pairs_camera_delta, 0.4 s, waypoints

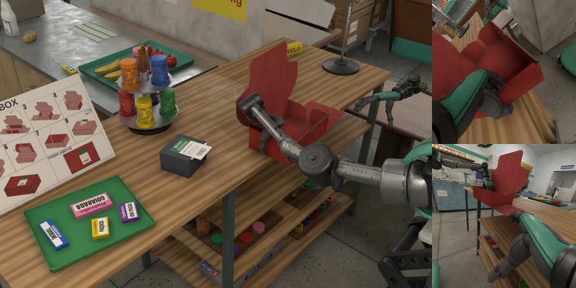R 615 -98 1757, -40 92 1, -90 -39 -18, 96, tips 15 -27 114, 21 121 114, 4 122 115, -13 122 112, -29 119 91. L 179 13 1556, -6 85 52, -69 34 -64, 48, tips 15 -17 124, 20 -82 125, 4 -79 125, -12 -74 121, -27 -76 110. Base. Camera 1820, -1 -82 -58

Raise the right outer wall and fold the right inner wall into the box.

R: position x=-39 y=-5 z=+7 rotation rx=+1.3 ry=+1.2 rz=-0.9 thumb thumb_x=+0 thumb_y=-1 thumb_z=+0 index index_x=+0 index_y=+0 index_z=+0 middle middle_x=+0 middle_y=+0 middle_z=+0 little little_x=+0 little_y=+0 little_z=+0 | L: position x=-4 y=+18 z=+7 rotation rx=-2.3 ry=-0.7 rz=+1.3 grip=-2 thumb thumb_x=+0 thumb_y=+0 thumb_z=+0 index index_x=+1 index_y=+4 index_z=+1 middle middle_x=-1 middle_y=+0 middle_z=+0 ring ring_x=+0 ring_y=+0 ring_z=+0 little little_x=+0 little_y=+0 little_z=+0 | base forward=+0 left=+0 turn_left=+0.0
